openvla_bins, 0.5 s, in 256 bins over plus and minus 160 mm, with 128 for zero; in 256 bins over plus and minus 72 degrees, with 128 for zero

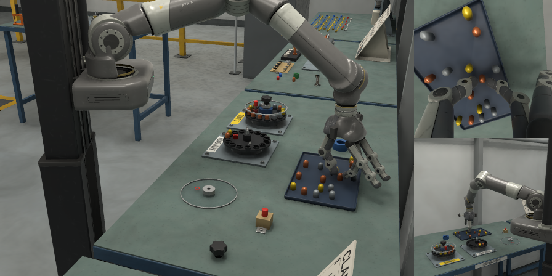R 391 95 1336, 4 93 37, 70 24 -67, 16, tips 0 -23 175, 30 120 161, 0 17 176, -30 124 158. Base. Camera 666, 0 -91 -41

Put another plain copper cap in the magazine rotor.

128 134 131 128 128 128 0 128 137 124 128 125 131 128 115 122 128 125 131 128 128 128
